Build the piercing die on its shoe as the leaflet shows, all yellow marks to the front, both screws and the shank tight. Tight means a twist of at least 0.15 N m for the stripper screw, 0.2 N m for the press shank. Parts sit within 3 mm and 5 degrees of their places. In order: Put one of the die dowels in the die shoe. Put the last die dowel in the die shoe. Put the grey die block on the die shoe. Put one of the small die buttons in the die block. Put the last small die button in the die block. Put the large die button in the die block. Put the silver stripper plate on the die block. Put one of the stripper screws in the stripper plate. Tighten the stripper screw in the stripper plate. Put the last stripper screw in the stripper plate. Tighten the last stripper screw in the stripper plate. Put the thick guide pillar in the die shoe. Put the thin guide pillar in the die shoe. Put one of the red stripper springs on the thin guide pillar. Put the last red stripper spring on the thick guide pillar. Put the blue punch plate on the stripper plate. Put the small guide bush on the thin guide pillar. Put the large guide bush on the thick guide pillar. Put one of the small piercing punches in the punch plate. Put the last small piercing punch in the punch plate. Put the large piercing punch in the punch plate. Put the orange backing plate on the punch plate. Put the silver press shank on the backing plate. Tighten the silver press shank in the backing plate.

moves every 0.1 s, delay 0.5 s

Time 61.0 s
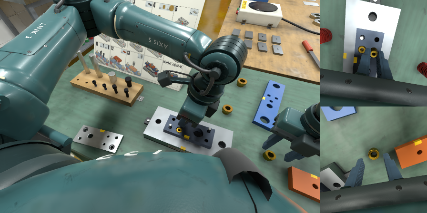C552 R573593284500600500578500437041e627534231 L514590305484598508545500590014e457530336 E524552

L500504500
hold
L500505500
hold
hold
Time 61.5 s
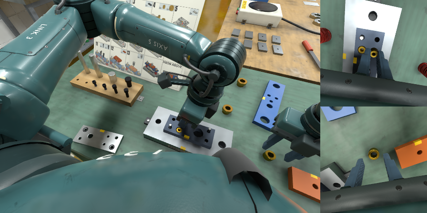C552 R573593284500600500578500437041e627534231 L514591305484598508544500590014e458530336 E524552

L499505500500501500500
hold
L499504500500500501500
L500503500
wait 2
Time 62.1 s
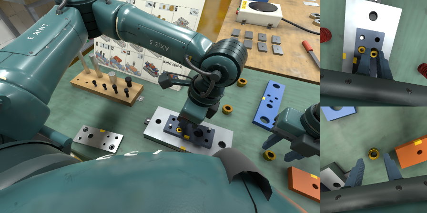C552 R573593284500600500578500437041e627534231 L515591305483598508544500590014e458530336 E524552

hold
L500500500
hold
hold
